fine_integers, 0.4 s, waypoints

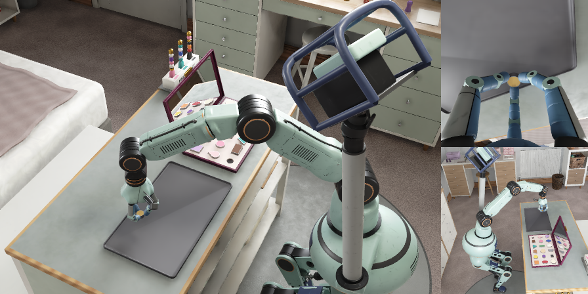R 528 293 57, 1 0 -100, 82 57 1, 19, tips 0 -19 146, 14 8 145, -15 9 145. Base. Camera -97 1076 1272, 30 -66 -69, -90 -44 2
52788,29269,5714,14435,27774,127,1897,0,-1857,14555,1423,806,14508,-1522,868,14522,0,0,0

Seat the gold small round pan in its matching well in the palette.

47904,15699,6769,14454,27781,88,405,0,-1181,14254,468,306,13991,-609,341,14094,-21,3,-1
